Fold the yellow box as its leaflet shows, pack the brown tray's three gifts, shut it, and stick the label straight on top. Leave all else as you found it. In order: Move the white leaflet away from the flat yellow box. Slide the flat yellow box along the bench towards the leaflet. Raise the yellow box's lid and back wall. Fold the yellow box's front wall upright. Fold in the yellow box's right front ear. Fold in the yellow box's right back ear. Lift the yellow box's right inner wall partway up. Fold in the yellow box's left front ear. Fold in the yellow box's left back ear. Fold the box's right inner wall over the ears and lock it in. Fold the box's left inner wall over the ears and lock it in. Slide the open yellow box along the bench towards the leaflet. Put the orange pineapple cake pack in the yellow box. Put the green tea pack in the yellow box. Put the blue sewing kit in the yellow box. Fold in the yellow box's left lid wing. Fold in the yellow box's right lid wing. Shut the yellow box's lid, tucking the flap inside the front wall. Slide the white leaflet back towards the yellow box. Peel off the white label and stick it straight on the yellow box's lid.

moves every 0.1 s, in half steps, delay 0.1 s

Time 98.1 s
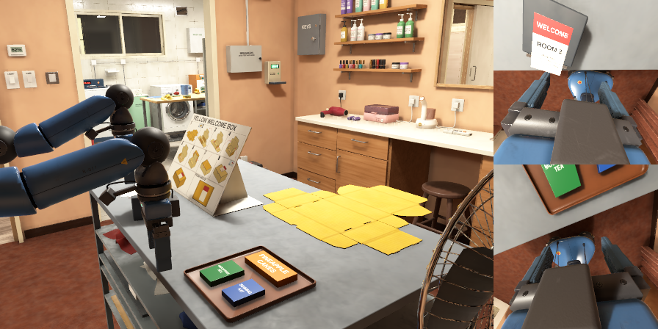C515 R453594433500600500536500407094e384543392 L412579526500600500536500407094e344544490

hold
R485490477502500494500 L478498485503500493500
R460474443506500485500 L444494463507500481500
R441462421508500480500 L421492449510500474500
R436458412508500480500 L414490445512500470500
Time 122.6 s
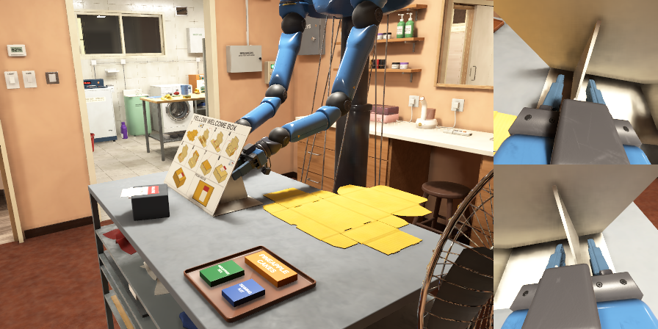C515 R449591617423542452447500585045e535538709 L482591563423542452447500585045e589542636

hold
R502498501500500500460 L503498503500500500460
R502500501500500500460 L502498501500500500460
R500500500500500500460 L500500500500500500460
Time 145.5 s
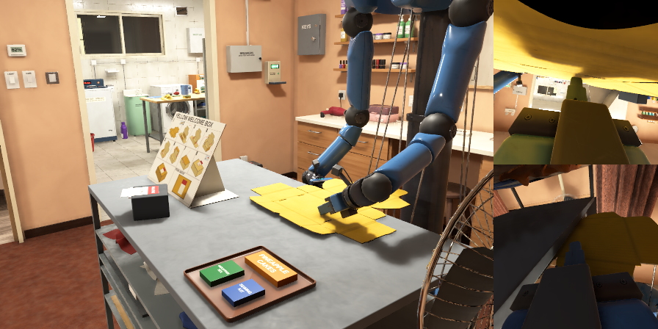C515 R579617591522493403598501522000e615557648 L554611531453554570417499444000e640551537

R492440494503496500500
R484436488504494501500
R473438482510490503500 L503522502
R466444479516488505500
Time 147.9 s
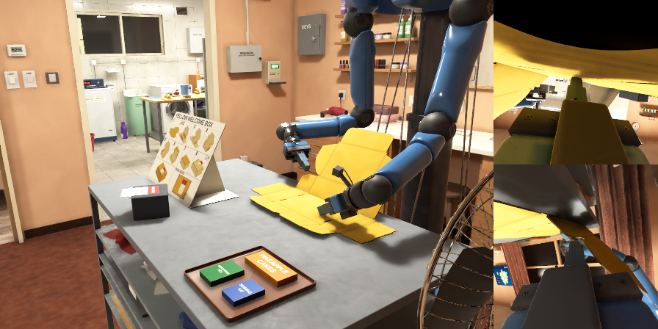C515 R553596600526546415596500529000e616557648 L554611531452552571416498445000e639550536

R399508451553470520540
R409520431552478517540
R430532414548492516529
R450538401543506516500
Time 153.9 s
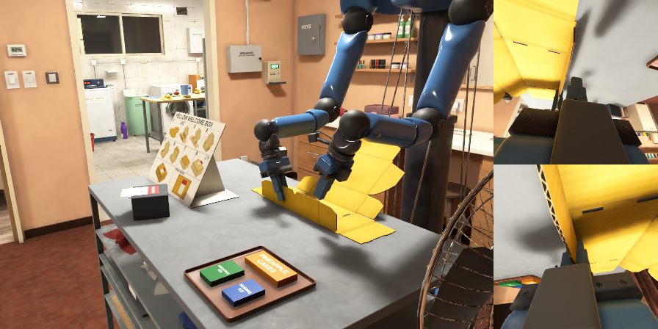C515 R528608549523590464585499552007e576546621 L547593506470590532420495440000e631546533

L497596480500522493500
L503576490502518491500
L504536495
L503508500
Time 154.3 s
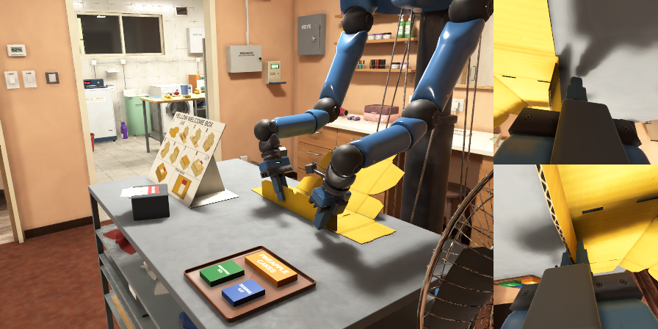C515 R528608548523590464585499552007e576546621 L547611501480590538412500452000e622539525

hold
hold
R500504500 L500502500
Re498492499 Le497490498
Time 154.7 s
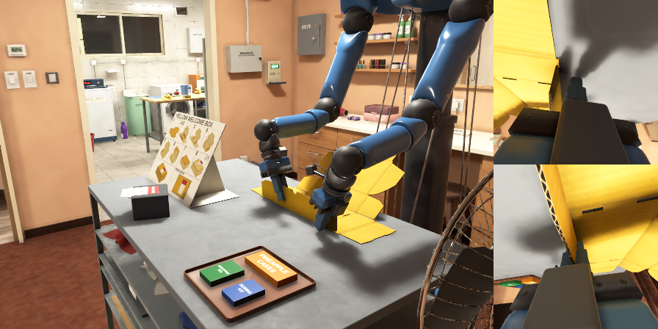C515 R528608548523590464585499552007e576546621 L547611502479590537412500452000e622539525

Re498480499 L500502500500502500500e494476495
Re497472498 Le490464493
Re497468498 Le489458492
Re495464496 Le487456490
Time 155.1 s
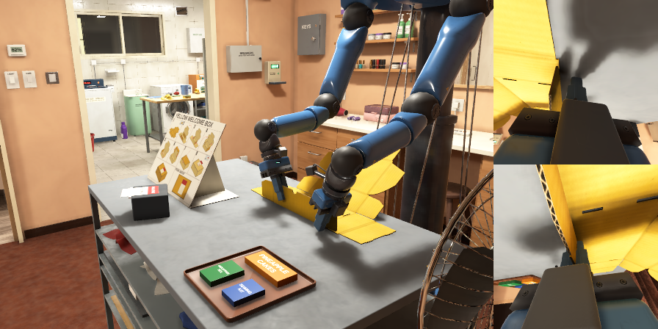C515 R528608548523590464585499552007e575542620 L547611502480590537412500453000e621534524

Re495466496 Le486456492
Re495472496 L498500499e487462490
R500502500 L498498499e492474494
Le497488498
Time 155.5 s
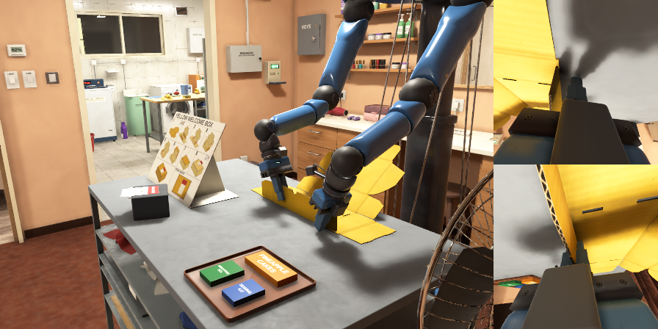C515 R528608548523590464585499552007e574535619 L547611502480590537412500453000e618524522

L498500499
hold
hold
L514500505500512500500
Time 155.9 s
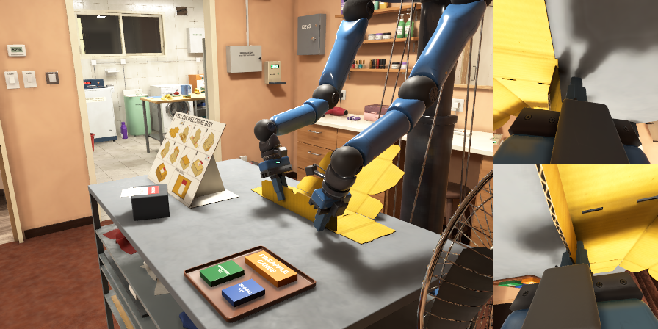C515 R528608548523590464585499552007e574534619 L547611501479590537412500453000e617523521

L530500507500522497500
L550500498500516497500
L563500493500506500500
L557502518506498502500
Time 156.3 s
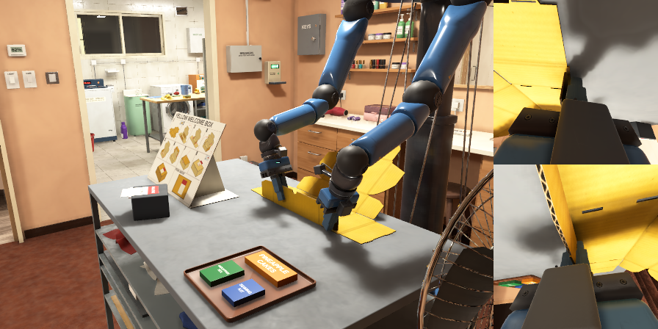C515 R528608548523590464585499552007e574534619 L557611501484591539407500463000e625529525

L535500547512492504500
L514500561512480504500
L497500566509470504500
L493500572512470507500
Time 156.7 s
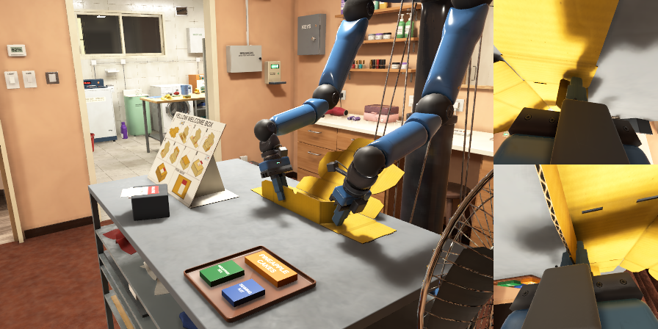C515 R528608548523590464585499553007e574534619 L562611511477587543412500453000e634536532

L490498573517474511500
L472498554519474515500
L454498530518472516500
L450498512518476516500
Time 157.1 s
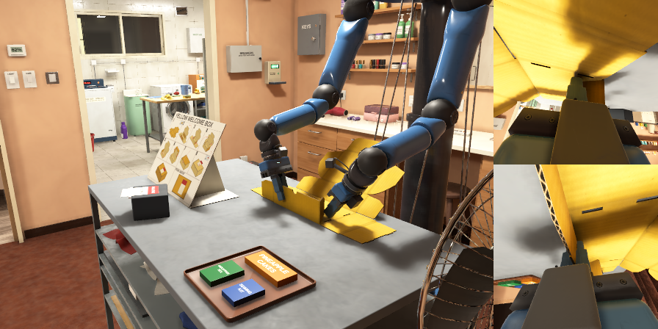C515 R528608549523591464585499552007e574534619 L556611525458578546426500433000e643541541

L454498500516484515500
L471498495508492509500
L494498498502502504500
L534498508497522498500
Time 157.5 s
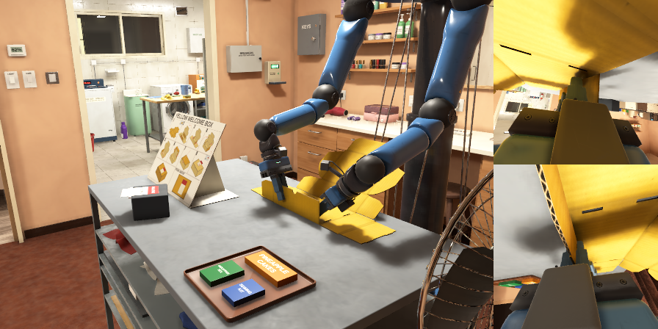C515 R528608549523590464585499552007e574534619 L549611525449571549431500428000e640540539

L567498514493538492500
L587500498494522495500
L594500476497498498500
L599502452500490497500
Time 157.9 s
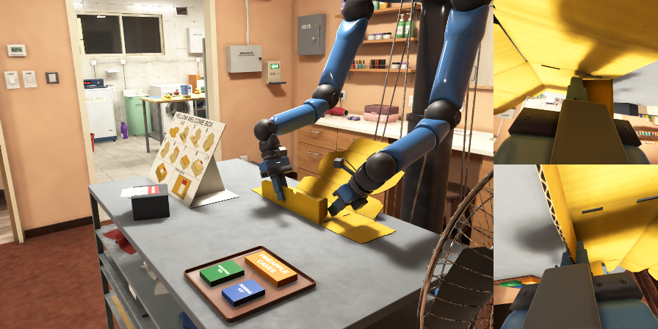C515 R528608549523590464585499552007e574534619 L567610524459575552421500439000e649543543

L600502435500490497500
L604502436498492499500
L609502452497494498500
L611502499498494496500
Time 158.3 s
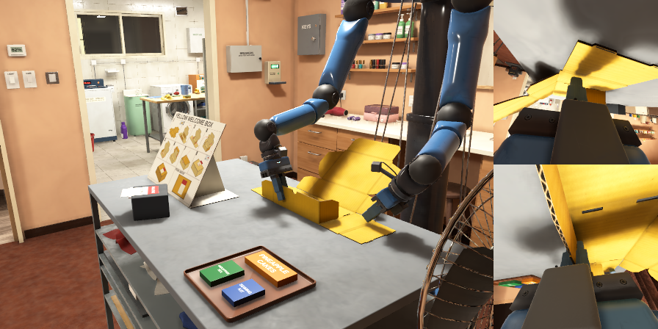C515 R528608549523591464585499552007e574534619 L590610511456575549425499434000e659545546

L606500548
L582500577500502500500
L546500588505506504500
L498500579509510504500
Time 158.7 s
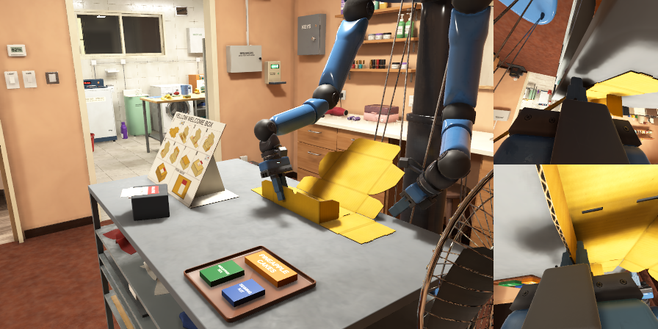C515 R528608549523591464585499552007e574534619 L607610525455575550425499434000e670546564

L460500560509512504500
L444498520506506505500
L445496483503498502500
L446494469502494501500
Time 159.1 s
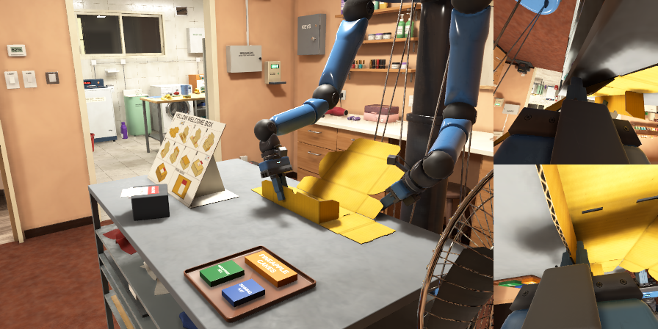C515 R528608549523591464586499552007e574534619 L599610532456571555422500437000e670546563

L444492468502492501500
L442488474505498504500
L442486484506508505500
L446484504504516501500
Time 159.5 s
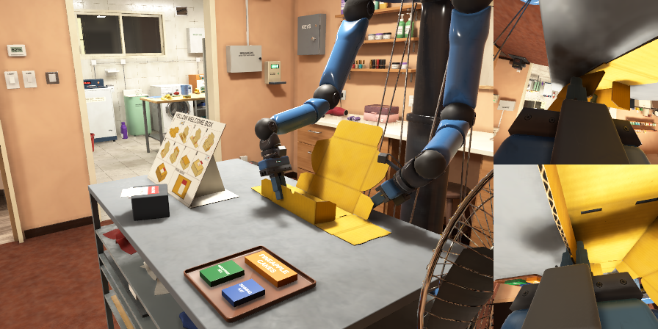C515 R527607549520591463587501549007e574534620 L588605526453568556423499436000e664546555

L453484525500522497500
L467486540494526495500
L478496551489528494500
L481510551489528494500
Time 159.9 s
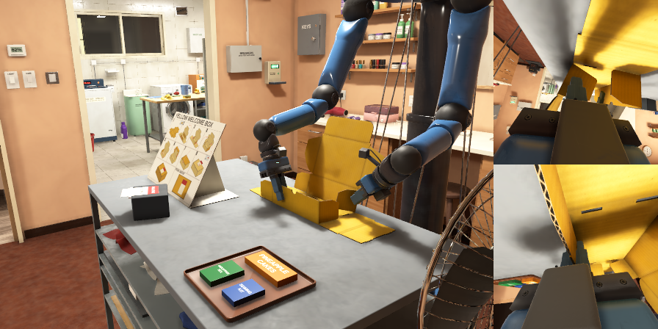C515 R528608549524590464584499554007e574534619 L579603532465570562413500451000e658545549

R501504496 L480526543489526494500
L477536523491522496500
L479536504492518497500
L486522495496510499500
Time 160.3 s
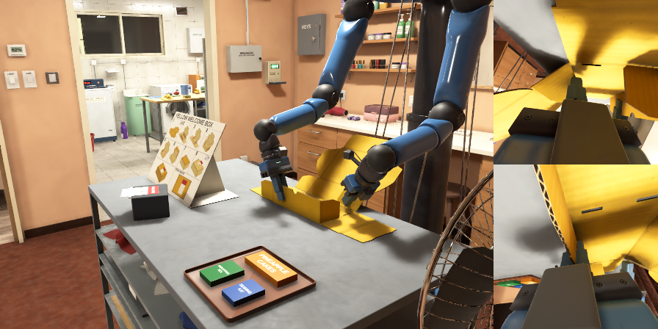C515 R528608549523590464585499553007e574534619 L575609539480576562405500469000e652544547

L492502494500500500500
L476466479508482503500
L459436464511468506500
L471452473508476503500
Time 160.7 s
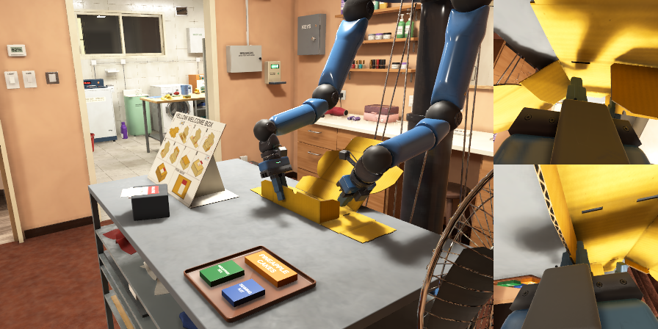C515 R528608549523590464585499553007e574534619 L569603535472574562409500459000e648543544

L490484490504490501500
hold
hold
L497458475496476499500
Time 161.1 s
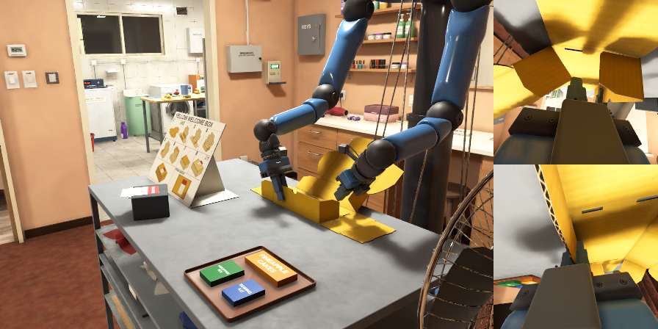C515 R528608549523590464585499553007e574534619 L568601534469572562411500455000e649543544

L494422448491458498540
L502452441480490510540
L511500443465536519540
L513520440459556521540
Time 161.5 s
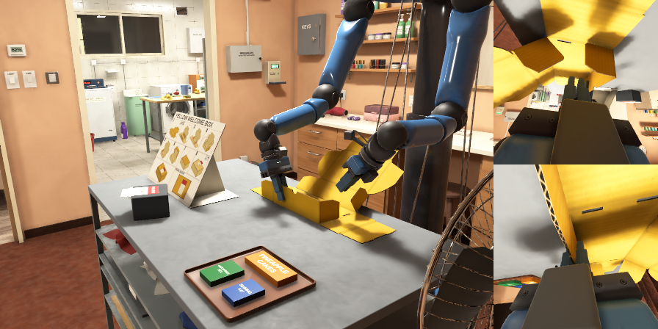C515 R528608549523590464585499552007e574534619 L568592522461578549413486453021e652544545

L514524438459558521539
L514522438463560519500
L515520441464564518500
L515522441465564516500
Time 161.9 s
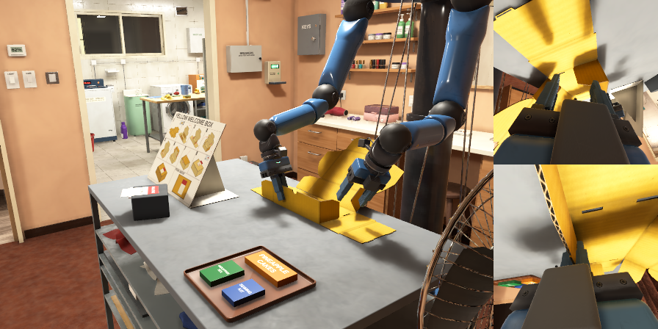C515 R528608549523590464585499552007e574534619 L571596510468585542406466497060e649543541

L515522441465564516500
L515520441467566513500
L516520442470568510500
L515520441471570508500
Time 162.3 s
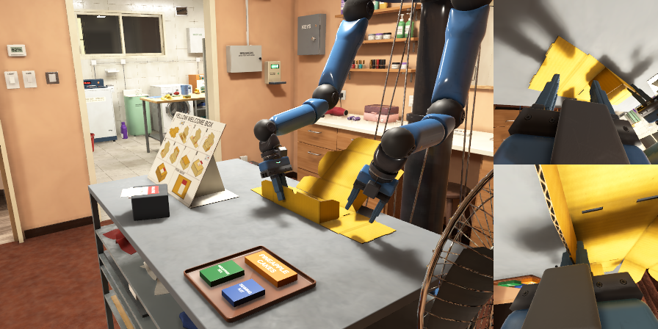C515 R528608549523590464585499552007e574534619 L575601497477592533423462551060e644540535

L514520445474564508500
L508512466484540505500
hold
hold
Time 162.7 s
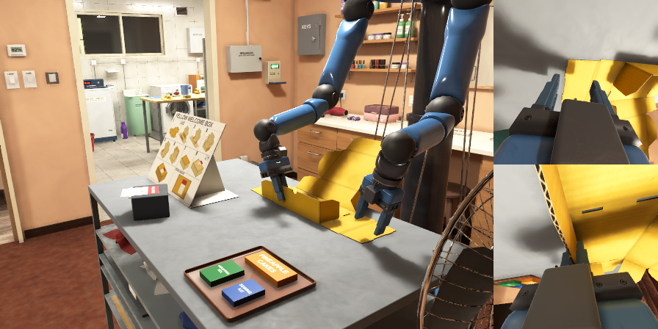C515 R528608549523590464585499552007e574534619 L577604487484595527450469581060e641538530

L500500500
R498502499 L500502500
R498492499 L499512504
R498482499 L497524508
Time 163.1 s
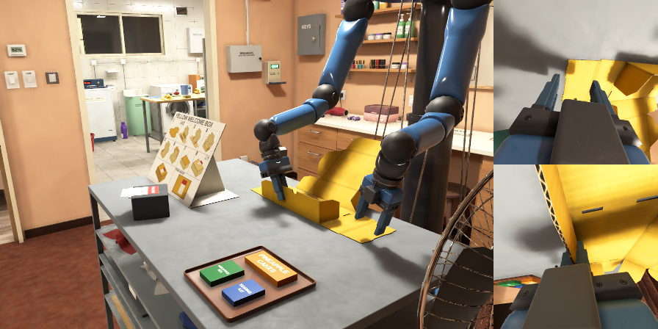C515 R528607549523590464585499552007e574534619 L577605487484595526450469581060e641538530

R498478499 L496528509
R500480500 L496524509
R500488500 L497518510
L497510508
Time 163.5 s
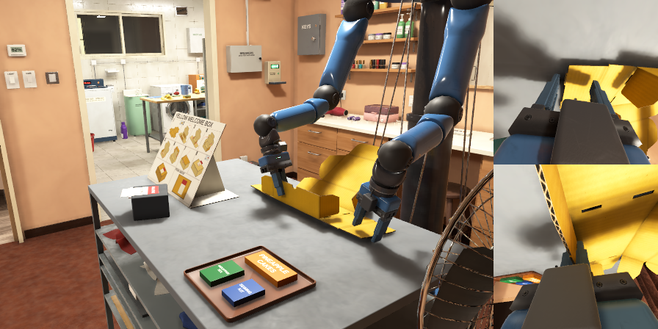C515 R528603548523590464585499552007e575535620 L576611490484595526450469581060e640538530

L494504511
L491498516
L492486514
L496470509
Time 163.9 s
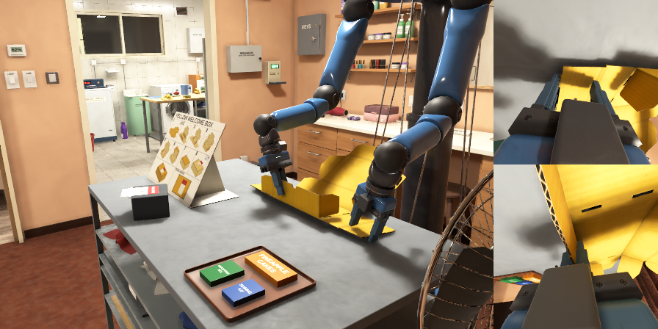C515 R528603549523591464585499552007e575535620 L575610492484595526450470581060e640538532

L494458511499498504500
L490450513497498508500
L488442519497498508500
L483438525498498509500
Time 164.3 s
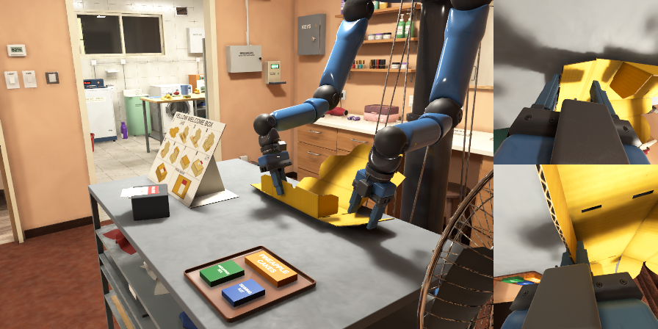C515 R527603549522591464586499551007e575535620 L574599494481595523449470581060e643540536

L477436533498498509500
L471436541498498509500
R504502498 L469436547506496515500
R503506500 L470438550515496519500
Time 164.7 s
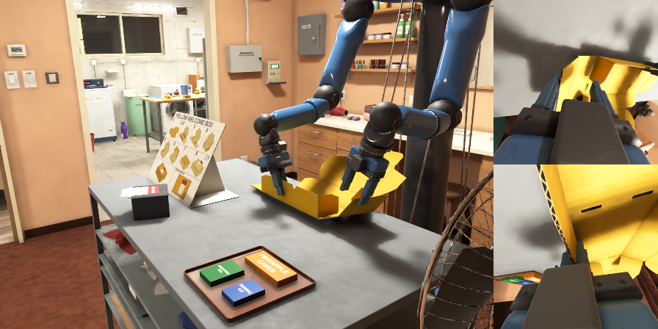C515 R528603549523590464586499552007e575535620 L568585503473594522450466580060e645542540

R501510498 L468454551518498516500
R501512498 L467476553516500512500
R500514500 L467490553514500508500
R500516500 L468494551511500506500
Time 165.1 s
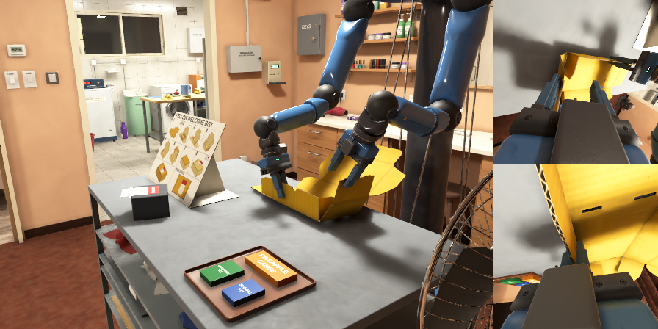C515 R528606548523590464585499552007e574534619 L561579514464587532453453575060e645542542

R500514500 L470498550
R500512500 L471500548
L473502545502500501500
L477502537
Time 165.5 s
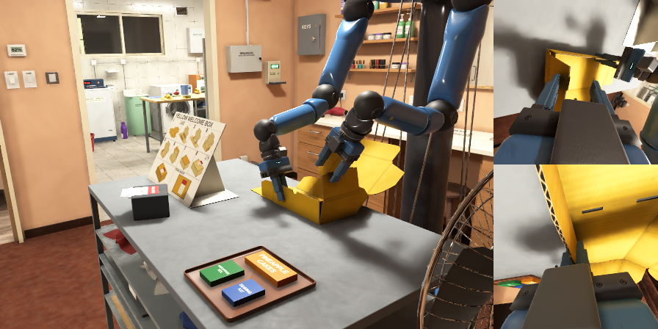C515 R528608548523590464585499552007e574534619 L555578524463586534454451574060e645542544

L487502520
L496500502
L513496477499498504500
L528492453497496508500
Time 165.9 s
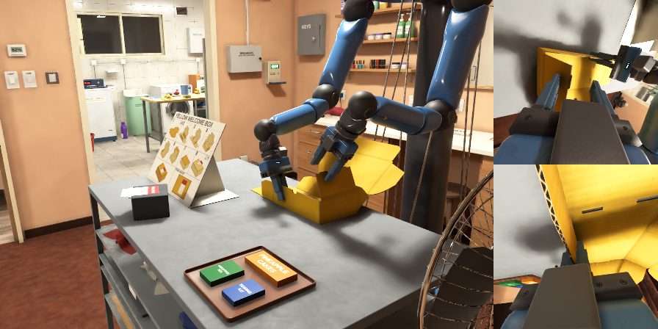C515 R528608548523590464585499552007e574534619 L554578525461586534454450574060e645542545

L534492443496494509500
L536490439494494508500
L536486439494494508500
L532484444496490505475
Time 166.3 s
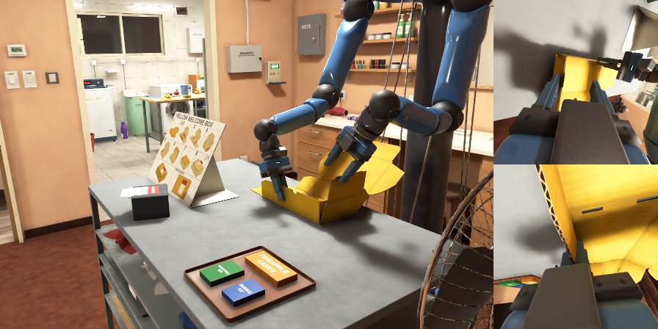C515 R528608548523590464585499552007e574534619 L561576514455584529454450574060e649543544

L510488470507468488500
L484498498521446469500
L469510514526436462500
L465522519528432463500
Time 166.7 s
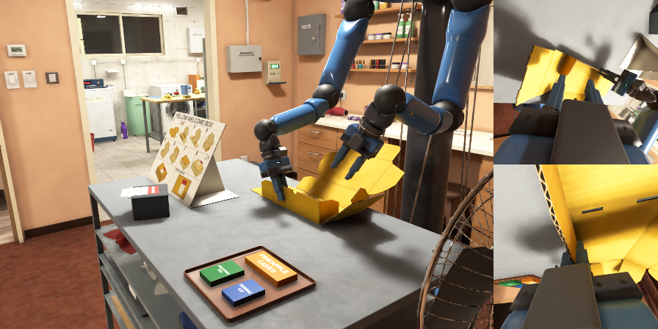C515 R528608548523590464585499552007e574534619 L561575510461589524424454545035e646542542

L465532519530430467500
L464540521529430469500
L466542522530432467500
L466540522533434467500
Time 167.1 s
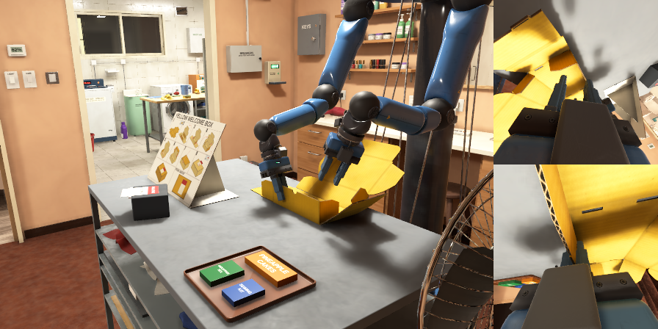C515 R528608548523590464585499552007e574534619 L553584514471592526404473489035e638540540

L466540522534434465500
L467536520531440469500
L479520511519462482500
hold
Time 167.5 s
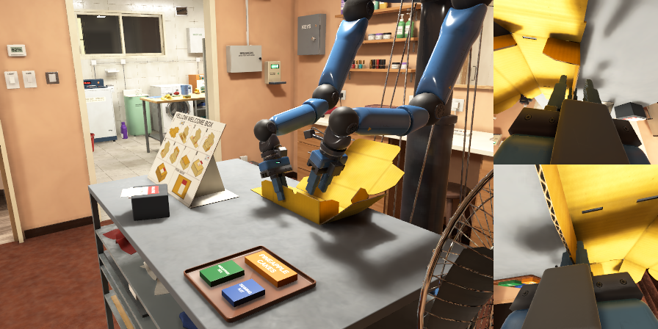C515 R528608548523590464585499552007e574534619 L547591518478591535414499449035e630536537

L500500500
L500500500500500500500
L500500500
hold
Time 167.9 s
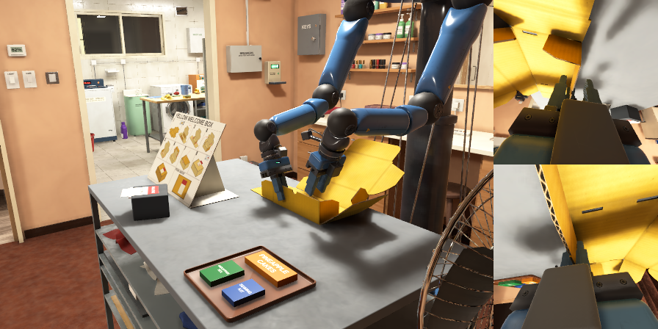C515 R528608548523590464585499552007e574534619 L547591519478591536415500447035e629536537

L495518506
L488542516502502501500
L485554519
L487550517
